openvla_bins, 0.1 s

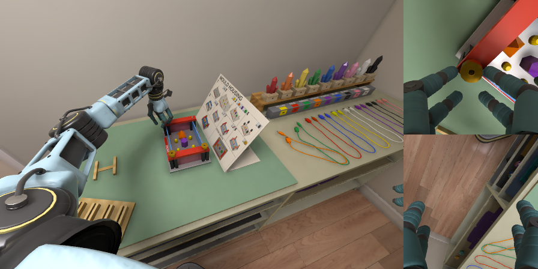R 473 158 306, 0 71 71, -76 -46 46, 112, tips 19 -66 131, 19 66 131, -19 66 131, -19 -66 131. L -186 -58 743, 0 70 71, 85 38 -37, 31, tips 19 24 131, 19 -24 131, -19 -19 130, -19 18 129. Base. Head 27 45. Camera 602, 0 -71 -71

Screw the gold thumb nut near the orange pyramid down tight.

128 128 128 128 128 128 255 128 128 128 128 128 128 128 128 128 128 128 128 131 128 128 128 99 98 72 128 128 128 128 128 128 128 128 128 128 128 128 128 128 128 128 128
